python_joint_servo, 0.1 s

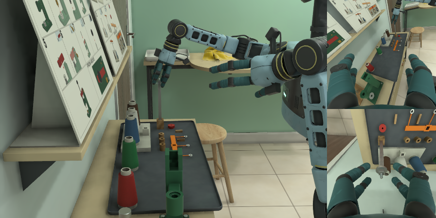R joints 63 77 -45 97 81 -89 -76, 514 -442 213, 36 1 -93, -3 100 0, 47, tips 19 -31 131, 19 32 131, -19 32 131, -19 -32 131. L joints 24 45 39 138 -67 99 -109, 333 229 383, 48 -77 -42, -87 -39 -29, 112, tips 19 66 131, 19 -66 131, -19 -66 131, -19 66 131. Torso joints 629. Base. Camera 519 1091 621, -1 -94 -33, -100 2 -2
right.servo_j([1.102, 1.350, -0.779, 1.692, 1.414, -1.554, -1.326])
right.gripper.move(0.047)
right.move_thumb(0.019, -0.031, 0.131)
right.move_index(0.019, 0.032, 0.131)
right.move_middle(-0.019, 0.032, 0.131)
right.move_ring(-0.019, -0.032, 0.131)
left.servo_j([0.412, 0.788, 0.687, 2.404, -1.178, 1.737, -1.905])
left.gripper.move(0.112)
left.move_thumb(0.019, 0.066, 0.131)
left.move_index(0.019, -0.066, 0.131)
left.move_middle(-0.019, -0.066, 0.131)
left.move_ring(-0.019, 0.066, 0.131)
torso.move(0.629)
base.move(0.000, 0.000, 0.000)

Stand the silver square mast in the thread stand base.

right.servo_j([1.066, 1.339, -0.797, 1.675, 1.394, -1.501, -1.332])
right.gripper.move(0.034)
right.move_thumb(0.019, -0.027, 0.130)
right.move_index(0.019, 0.026, 0.130)
right.move_middle(-0.019, 0.026, 0.130)
right.move_ring(-0.019, -0.026, 0.130)
